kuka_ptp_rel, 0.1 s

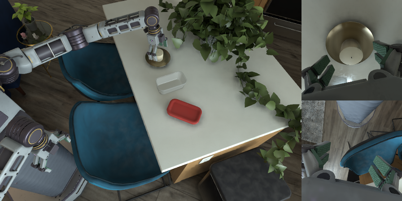R joints 97 18 -77 105 -79 103 -91, 427 53 1067, 0 0 -100, 0 100 0, 112. L joints 59 69 -30 51 68 -95 -32, 563 780 967, 21 -2 -98, 10 100 0, 112. Torso joints 277. Camera 847 -9 1876, -19 46 -87, 92 40 1

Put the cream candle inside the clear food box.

L: PTP_REL {A1 -0.26, A2 -0.12, A3 -0.07, A4 -0.12, A5 -0.09, A6 0.26, A7 -0.08}
